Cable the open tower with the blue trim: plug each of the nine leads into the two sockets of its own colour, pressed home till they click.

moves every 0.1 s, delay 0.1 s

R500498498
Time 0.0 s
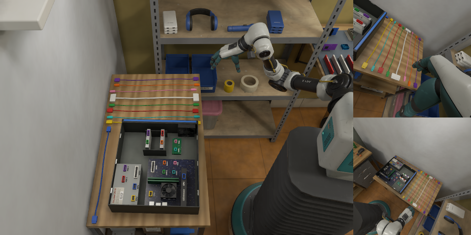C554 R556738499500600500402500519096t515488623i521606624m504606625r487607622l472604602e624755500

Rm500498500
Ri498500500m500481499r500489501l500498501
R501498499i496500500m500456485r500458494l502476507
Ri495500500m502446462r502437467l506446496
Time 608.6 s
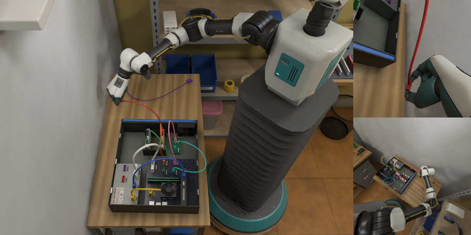C554 R433770476483598510458502409009t513530624i517563625m506545563r490543556l478542551e521707531

R505481488496486490500t504515496i501486495
R506481488496486490500
R506482489496487490500l501500500
R504488493497492494500
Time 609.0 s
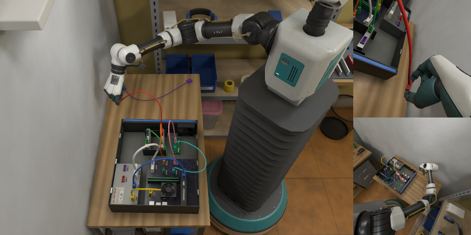C554 R435762471496600502477501403010t513530624i516563625m506545563r490543555l478542550e516707524

hold
R502498500500500499500
R502498500
hold
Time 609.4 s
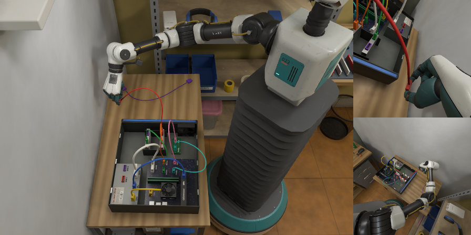C554 R436760470500600500482500402010t513529624i516563625m506545563r490543555l478542550e513708520

hold
hold
R502498500
R503498500
hold
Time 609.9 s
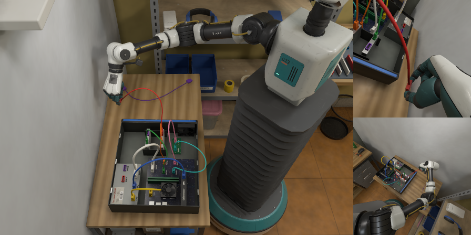C554 R436760470500600500481500402010t513529624i516563625m506545563r490543555l478542550e513708520

hold
R501498500
hold
B501501504
B504503516
B508505533
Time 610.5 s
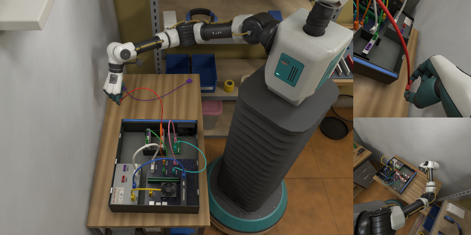C554 R436760470500600500482500402010t513529624i516563625m506545563r490543555l478542550e513708520

B512508550
B515510561
B517512568
B518512569
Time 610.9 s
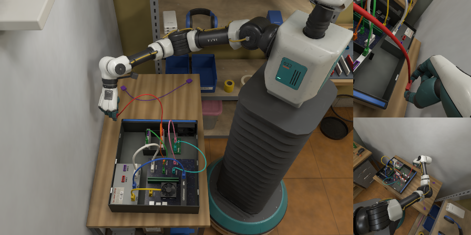C554 R435760443500600499494499400010t513529624i516563625m506545563r490543555l478542550e504708502

B516511565
B513509554
B510507540
B506504523
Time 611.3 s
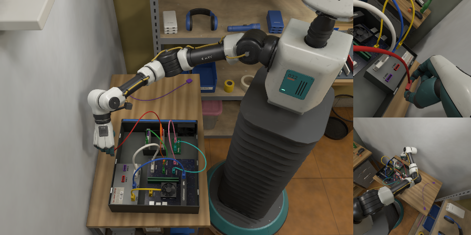C554 R438761401500600500513500401010t513529624i516563625m506545563r490543555l478542550e496708474

hold
hold
hold
hold
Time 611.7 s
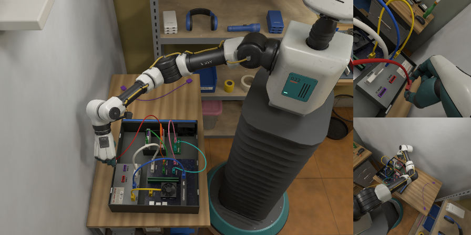C554 R440761393500600500517500401010t513529624i516563625m506545563r490543555l478542550e494707468

hold
hold
hold
hold
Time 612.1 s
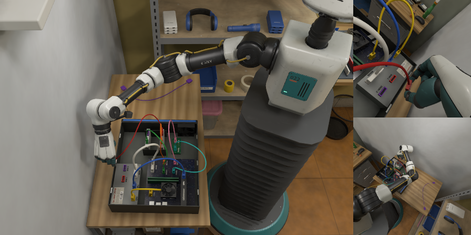C554 R440760393500600500517500401010t513529624i516563625m506545563r490543555l478542550e494708468

hold
R504507495500503495500
R506517489500506491500t502514496i501488496
R508523486500508488500i501489497
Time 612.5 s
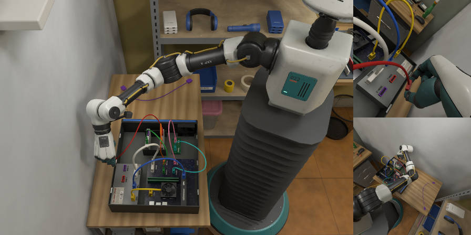C554 R440761393503600500515499401010t513529624i516563625m506545563r490543555l478542550e495709466

R507522486500508488500t502513497
R507522487500508488500t502512497i501490497
R508521487501507489500t502511497
R506515492501504494500
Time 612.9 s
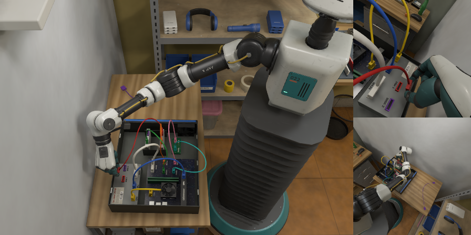C554 R443772387520598498504498400010t513530624i515564625m506545563r490543555l478542550e497716454

R504508497500502498500
hold
R502499502
hold
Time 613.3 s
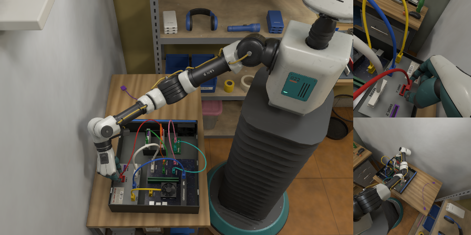C554 R445777385526597498499498400010t513530624i515564625m506545563r490543555l478542550e498717448

hold
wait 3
R501497501
hold
hold
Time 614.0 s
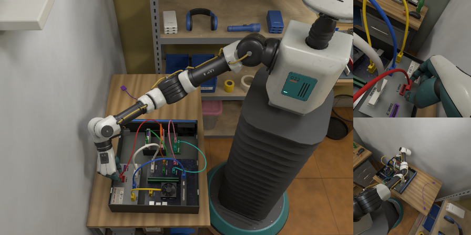C554 R445777385526597498499498400010t513530624i515564625m506545563r490543555l478542550e498717449

hold
R510500501499497500500t502512497i502489497
R516502501498495500500
R513502501498495500500
R506499500
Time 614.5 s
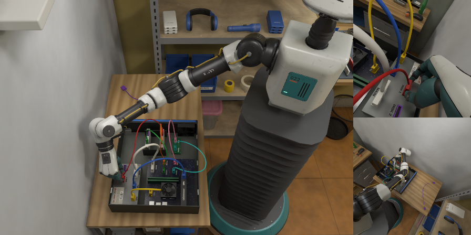C554 R447777385526597498503497400010t513530624i516564625m506545563r490543555l478542550e499718451

hold
hold
R501499500500501500500
R500500500
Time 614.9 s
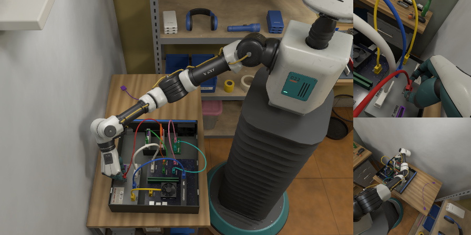C554 R448778385526597497505496400010t513530624i516564625m506545563r490543555l478542550e499718451

R501502500
R501502501
R501503501
R500503500t502513496i501487496
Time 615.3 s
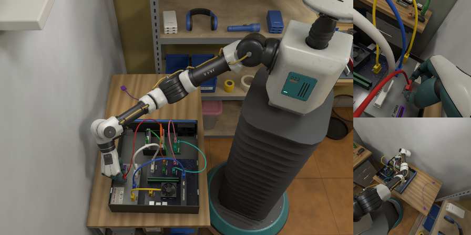C554 R448779385526596497504496400010t513530624i516564625m506545563r490543555l478542550e499718450

R500503500t502516496i501485496
R499503500t502519494i502484495
R498503500t503522493i503482494
R498502500t503523492i504479492
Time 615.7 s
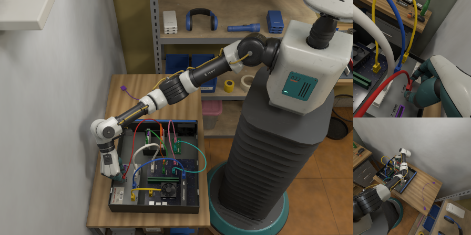C554 R447779385526597497504495400009t513530624i515563625m506545563r490543555l478542550e499718448

R498503501t503525491i504476491
R499503501t502525491
hold
Ri504477491
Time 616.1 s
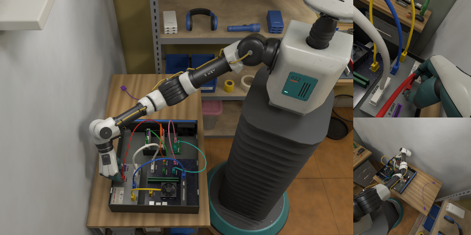C554 R446779385526596496504495400009t514530624i516563625m506545563r490543555l478542550e499717446

hold
hold
hold
R502503502497500500500
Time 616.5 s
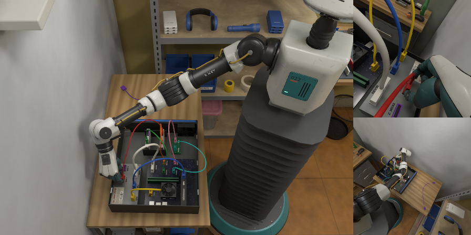C554 R446780385526596497504495400009t514530624i518563625m506545563r490543555l478542550e499717446

R502504503495500501500t503534485i504467484r500500501l500500501
R502505503496500501500t504537483i505465482
R502507502t504538482i505464481
R502509501
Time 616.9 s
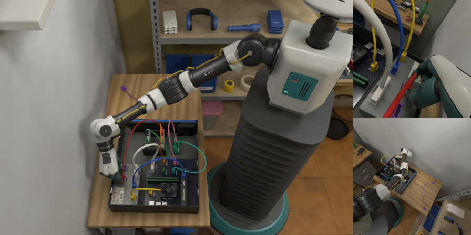C554 R446780385526596492504490401008t514531624i516563625m506545563r490543556l478542551e499717448

R502511501
R502511501r499500499
R502511501t506537482
R502513502
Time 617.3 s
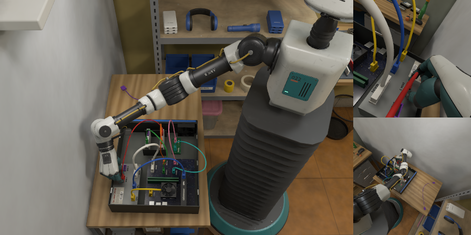C554 R446781386526596491504490401008t514531624i516563625m506545563r490543556l478542551e499717446

R502515502
hold
hold
hold
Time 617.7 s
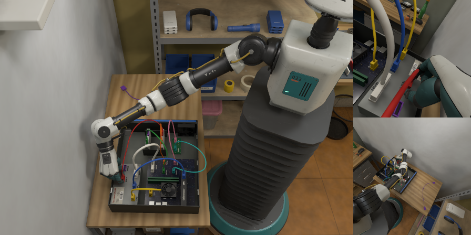C554 R445782386525596491505490401007t517533623i516565625m506545563r489543556l478542551e498716445

R503507500
R503503500
R503500500
R503498500t502527489i504470488
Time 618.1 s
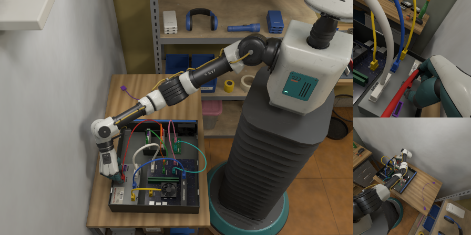C554 R445782386526596492505490401007t517533623i516565625m506545563r489543556l478542551e498717445

R503498500t501510497i501489497
Rt500499500i500501500
Rt500497500i500503500
Rt500496500i500505500
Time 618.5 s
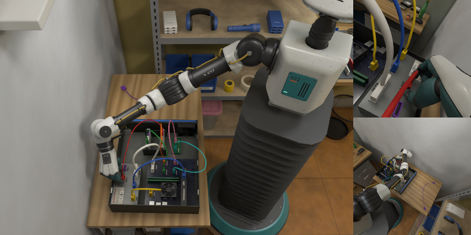C554 R446782386526596492504490401010t516531624i516567626m506545563r489543556l478542551e499717448

Rt500493500i500505500m500499505r500498504l501498503
Ri499502500m500498507r500499503l500499503
Rt499497501i499499500m500498507r500498507l501498505
R502497501m500500506r500500504l500499503
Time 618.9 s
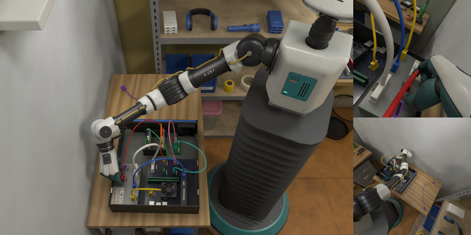C554 R446782386526596492504490401018t516524624i516571626m506544568r490542559l478541554e499717448

R502494501m500500504r500500504
R502490501r500500502l501500502
R502485500m500500502r500500502l501500502
R501480501
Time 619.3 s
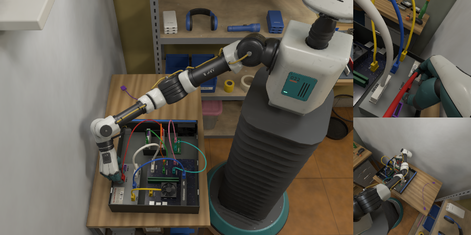C554 R446780386526596492504490401017t515524625i515570626m506543573r490541564l478539557e499717449

R499473503r500500501l500500502
R496467505r500499501
R494463506
R495466506
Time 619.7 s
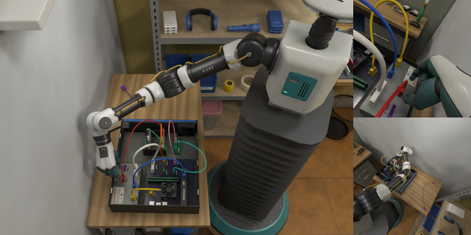C554 R444769387525596492504491401017t515524625i515570626m506543574r490541566l478539560e497715454

R498477504
R500489502
hold
hold
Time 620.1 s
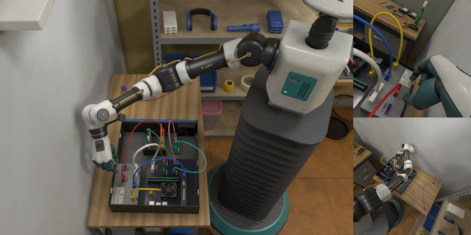C554 R443761388526596492504490401017t515524625i515570626m506543574r490540566l478539560e495711457

R502499500
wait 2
R502499500
hold
R502499500
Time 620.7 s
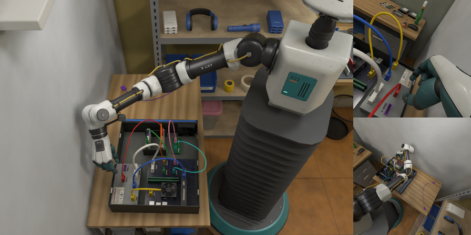C554 R443762388526596492504490401017t515524625i515570626m506543574r490540566l478539560e495711457

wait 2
R500499503502502503500
R497499504504503506500
R496497505505504511500
R496495504506504515500
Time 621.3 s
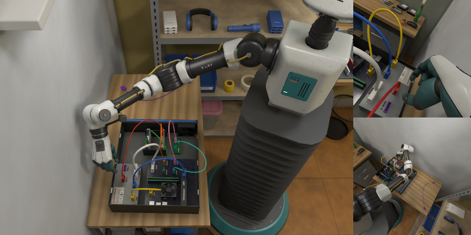C554 R442762389522597494503493400017t515524625i515570626m506543574r490540566l478539560e495711459

R500493501505504517500
R505491497503502516500
R508492495501500513500
R509493495500500509500
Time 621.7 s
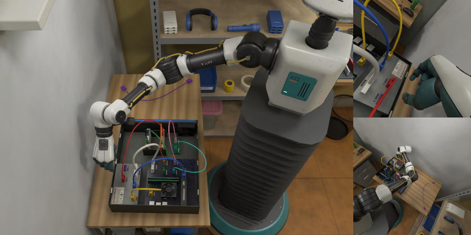C554 R440761390500600500498500400017t515524625i515570626m506543574r490540566l478539560e496709469

R506496496500500505500
R503497498
hold
hold
